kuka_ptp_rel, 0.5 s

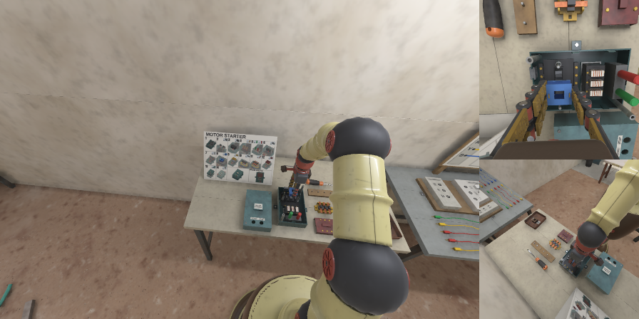R joints 14 21 36 87 0 36 86, 584 -135 115, -1 0 -100, -99 17 1, 41. Torso joints 262. Base. Camera 56 185 972, 66 -4 -75, -6 -100 0

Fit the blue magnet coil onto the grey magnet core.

PTP_REL {A1 0.05, A2 2.04, A3 1.15, A4 -0.71, A5 -0.03, A6 -2.60, A7 0.08}
GRIP(29.8)
